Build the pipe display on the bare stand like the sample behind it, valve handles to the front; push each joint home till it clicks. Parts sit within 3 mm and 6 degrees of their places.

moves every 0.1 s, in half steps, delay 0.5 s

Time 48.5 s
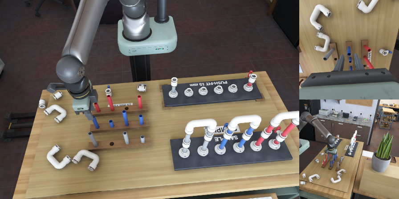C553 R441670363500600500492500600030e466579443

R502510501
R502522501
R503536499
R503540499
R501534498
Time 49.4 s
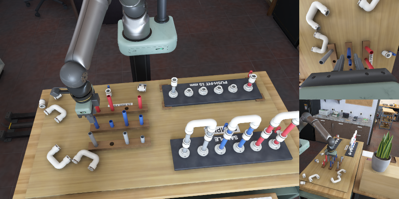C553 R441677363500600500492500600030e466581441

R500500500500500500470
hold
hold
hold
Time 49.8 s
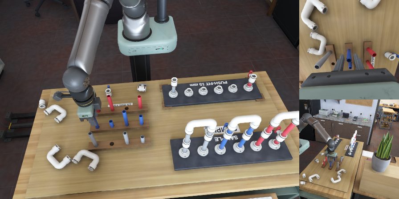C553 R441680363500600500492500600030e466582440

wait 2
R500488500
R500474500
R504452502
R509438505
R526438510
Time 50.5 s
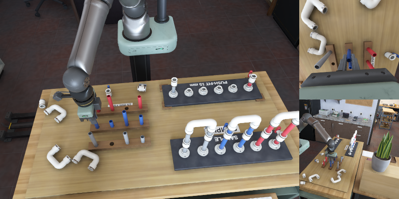C553 R441680363500600500492500600013e466582440

R549450518
R574468527
R589486533
R597498535
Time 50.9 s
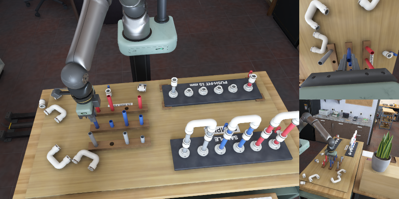C553 R442673363500600500492500600013e467578443

R602500535
R602500538
R602502538
R601500537
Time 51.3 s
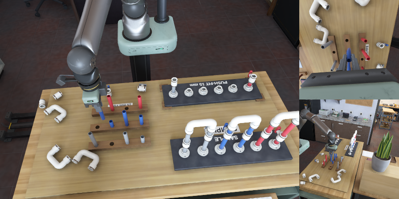C553 R454663367500600499492501600013e474571451

R601500537
R601500537
R602500535
R603500536
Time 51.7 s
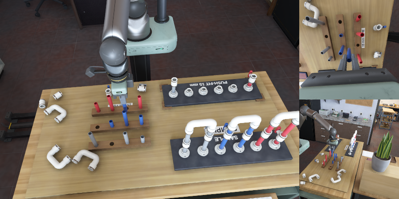C553 R477664375500600500492500600013e483566458

R601502537
R601500537
R601500537
R601500537
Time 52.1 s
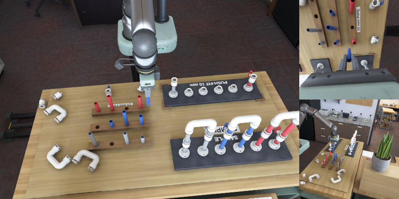C553 R499664383500600500492500600013e490564464

R602500535e528506504
R602500535
R601502537
R602502538
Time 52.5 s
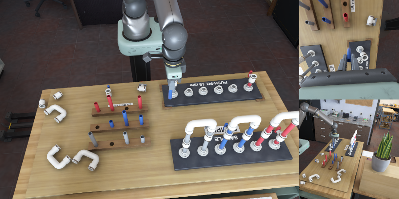C553 R522664391500600500492500600013e497563467

R599502536
R592504532
R579510530
R556518522
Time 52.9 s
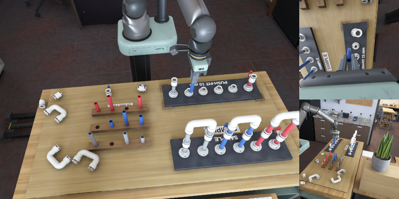C553 R544664398500600500492500600013e504565468

R534522512
R516520504
R506514501
R500508500
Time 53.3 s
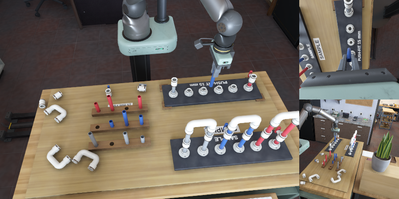C553 R565665406500600500492500600013e513568469

hold
hold
hold
hold
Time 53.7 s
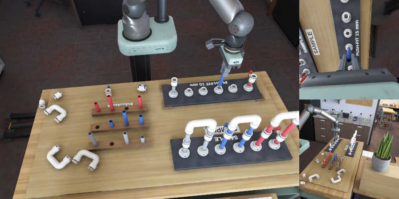C553 R572669408500600500492500600013e517571468

R500504500
R500510500
R500516500
R500522500
R500528500
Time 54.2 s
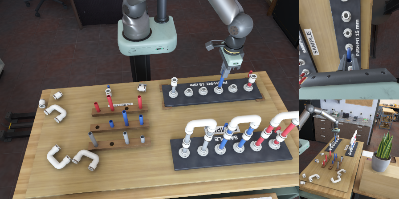C553 R572670408500600500492500600013e517571467

R500532500
R500532500
R500534500
R500536500
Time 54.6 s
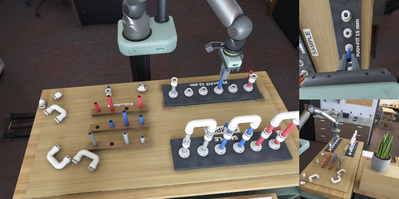C553 R572673408500600500492500600013e518572467

hold
hold
R500516500
R500498500
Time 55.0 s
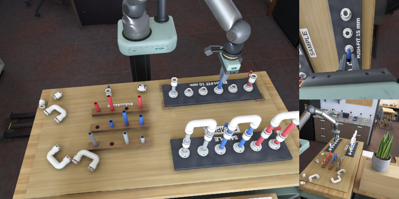C553 R572676408500600500492500600013e519573465

R499494502
hold
hold
R500494500500500500512
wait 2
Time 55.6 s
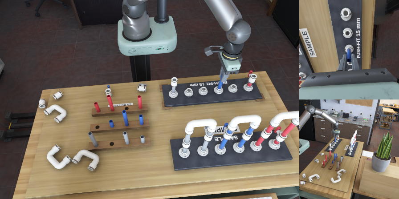C553 R572676408500600500492500600013e518573466

hold
R500498500
R500488500
R497474501
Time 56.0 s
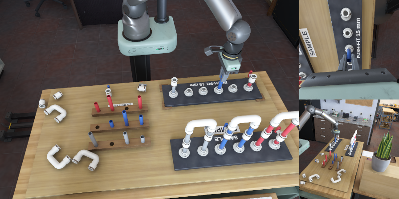C553 R572676408500600499492501600025e518572466

R484462500
R469454499499498502515
R442460498499494502500
R419474499498490504500
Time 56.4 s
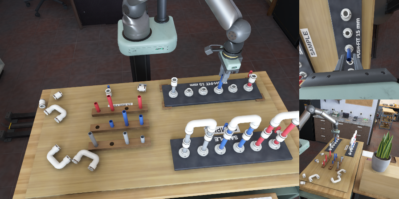C553 R572674408500600500492500600025e518572467

R398488499498490504500
R391496499498490504500
R386500497498488504500
R387500498497488505500
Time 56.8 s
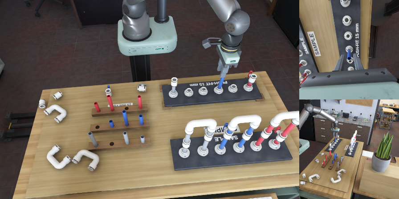C553 R565665408500600499490501599040e512567470

R389500499497488505500
R387500498498488504500
R386500497498488504500
R387500498497488505500
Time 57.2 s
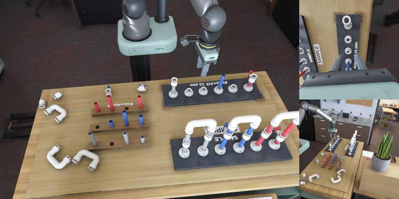C553 R541664408497600497481503598040e501560476

R388500500497488505500
R389500499498488504500
R387500498500488504500
R386500497499488506500
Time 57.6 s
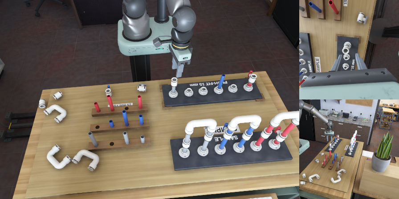C553 R517664408495600494472504596040e491556482

R387500498497490505500
R389498499497490505500
R387500498499488506500
R387500498497488505500
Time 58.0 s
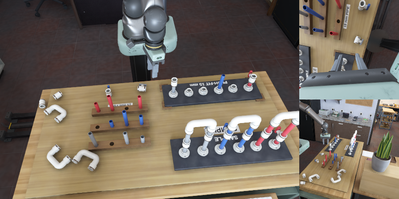C553 R492664408493599492463504593040e484555486

R387500498497488505500
R387500498498488504500
R387500498500488504500
R387500498499488506500
